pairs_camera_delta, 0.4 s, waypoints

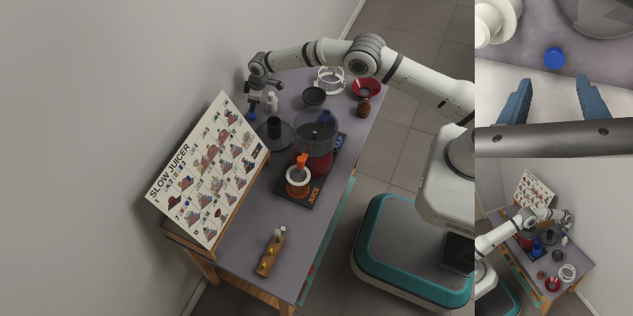R 63 -218 1409, -8 49 87, -16 85 -50, 48. Camera 1177, -12 -53 -84

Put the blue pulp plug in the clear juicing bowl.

position x=+1 y=+38 z=+63 rotation rx=-0.7 ry=-0.5 rz=-0.2
